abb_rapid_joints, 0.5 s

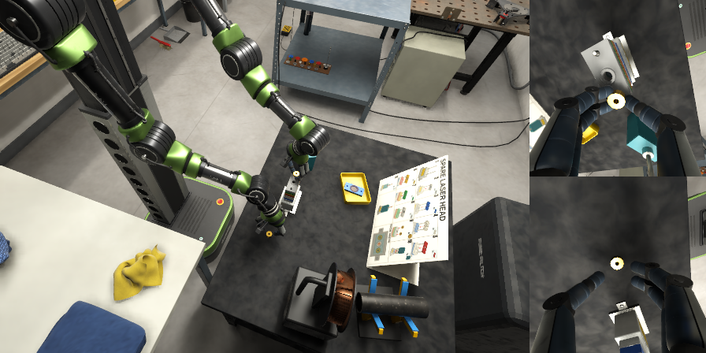R joints -7 13 60 -22 -39 -144, 573 -184 63, -3 0 -100, -96 26 3, 36, tips 0 -27 146, 12 26 146, -12 26 146. L joints -21 43 29 -6 -104 -9, 601 30 162, 11 -5 -99, -86 50 -12, 12, tips 0 16 143, 12 -14 146, -12 -12 145. Torso joints 843. Base. Camera 663 -604 1054, -16 53 -83, 94 34 4
T_ROB_R: MoveAbsJ [-7.1,12.5,60.0,-22.4,-38.7,-144.3], vmax, fine, tool0;
T_ROB_R: g_MoveTo 35.8;
T_ROB_R: Set_thumb [0.0,-27.1,145.6];
T_ROB_R: Set_index [11.5,25.7,146.3];
T_ROB_R: Set_middle [-11.5,25.8,146.4];
T_ROB_L: MoveAbsJ [-21.1,42.7,29.2,-5.5,-104.4,-8.8], vmax, fine, tool0;
T_ROB_L: g_MoveTo 11.9;
T_ROB_L: Set_thumb [0.0,15.7,143.3];
T_ROB_L: Set_index [11.5,-14.4,146.0];
T_ROB_L: Set_middle [-11.5,-12.1,145.4];
Set_torso [843.2];
Set_base [0.0,0.0,0.0];

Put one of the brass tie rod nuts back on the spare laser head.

T_ROB_R: MoveAbsJ [-7.1,12.4,60.1,-22.4,-38.7,-144.4], vmax, fine, tool0;
T_ROB_R: g_MoveTo 36.0;
T_ROB_R: Set_thumb [0.0,-27.4,145.7];
T_ROB_R: Set_index [11.5,25.6,146.4];
T_ROB_R: Set_middle [-11.5,26.1,146.5];
T_ROB_L: MoveAbsJ [-26.6,32.3,46.9,-37.3,-87.4,-75.5], vmax, fine, tool0;
T_ROB_L: g_MoveTo 0.1;
T_ROB_L: Set_thumb [0.0,-21.2,119.3];
T_ROB_L: Set_index [11.5,20.6,125.9];
T_ROB_L: Set_middle [-11.5,17.9,128.7];
Set_base [0.1,0.0,0.0];
